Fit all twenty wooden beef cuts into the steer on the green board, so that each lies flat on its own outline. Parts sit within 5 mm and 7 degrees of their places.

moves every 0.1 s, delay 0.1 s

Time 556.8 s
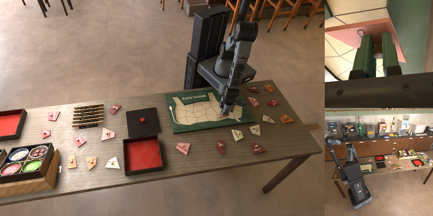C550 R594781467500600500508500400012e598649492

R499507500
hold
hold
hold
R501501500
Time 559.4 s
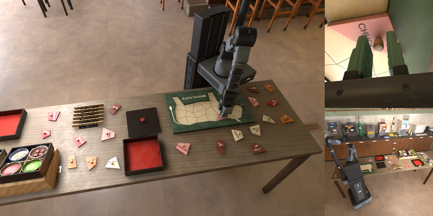C550 R594783467501600499506499400025e597652489

R543488497500499500500
R551493497
R555497496500498500500
R555499496501498500500
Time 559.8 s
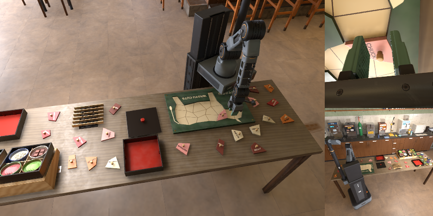C550 R611778466501600499507499400031e608648494

R556500497501498500500
R556500497500497500500
R556501496500497499500
R555501496500497499500
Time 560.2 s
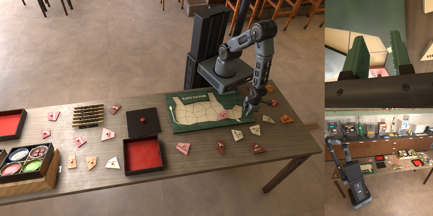C550 R635777464500600500511500401031e622649495

R556501496500496500500
R556501496500496500500
R556500496500497499500
R556500496500498499500
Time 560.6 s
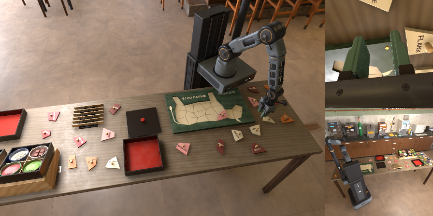C550 R658777463499600499516500401031e634654496

R556501496500498500500
R554504496501498500500
R548507497
R540510497500499499500
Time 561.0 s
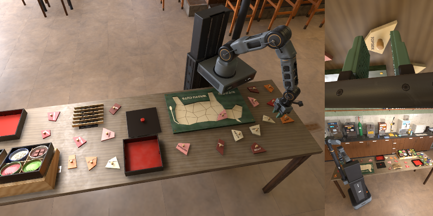C550 R682778461499600500519500402031e646661497

R526512498
R512513499500499500500
R503508499
hold
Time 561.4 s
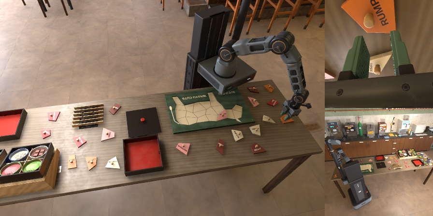C550 R694783460499600500520500402031e653668496

R500500500
hold
R502501501
R511503507
R518506512500500499490
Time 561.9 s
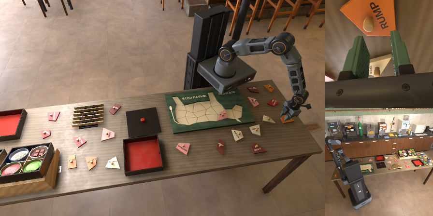C550 R694783460500600500520500402031e653669496

R514513509
R505518503
R500515500
R499508500
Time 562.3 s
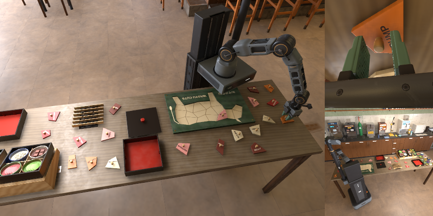C550 R699788464500600500520500402031e657673497

R500503500
hold
hold
R499501500500500500476
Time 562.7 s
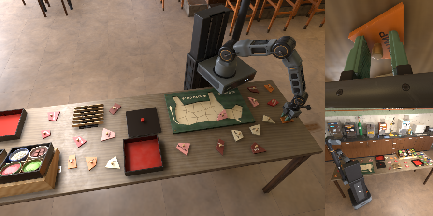C550 R699790463500600500520500402023e658675497

hold
hold
hold
R499499500
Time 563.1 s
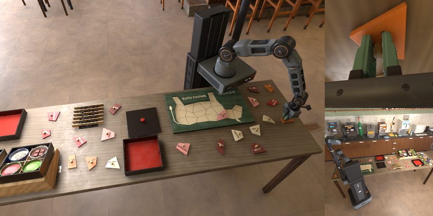C550 R699790463501600500520499402012e657675497

R499488500
R497476499500502500500
R489468497500508500500
R478469494500515501500
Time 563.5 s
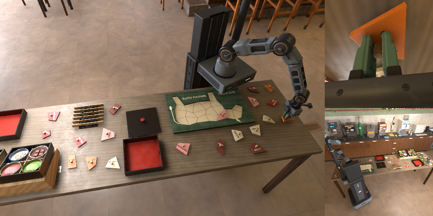C550 R698784463501600499518499402012e656671498

R466476491500522501500
R458484489500527500500
R453492489500530500500
R452496489500531500500
